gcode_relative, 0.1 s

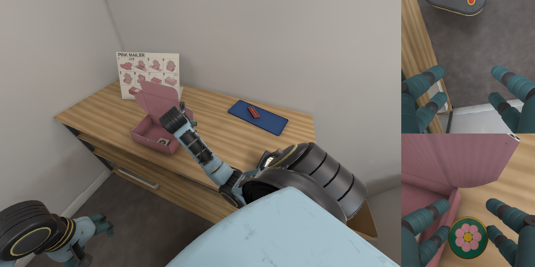R 505 -299 921, 42 -44 -79, -73 -69 0, 40, tips 19 -28 131, 19 28 131, -19 29 131, -19 -29 131. L 342 152 883, -1 0 -100, -24 97 0, 51, tips 19 34 131, 19 -33 131, -19 -34 131, -19 34 131. Base. Head -41 48. Camera 112 -51 1395, 50 -44 -74, -66 -75 0

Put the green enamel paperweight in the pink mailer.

T1 G91 G1 X23.5 Y5.9 Z1.0 A0.2 B0.2 C-2.9 S40.4
T2 G91 G1 X0.0 Y0.0 Z0.0 A0.0 B0.0 C0.0 S51.4
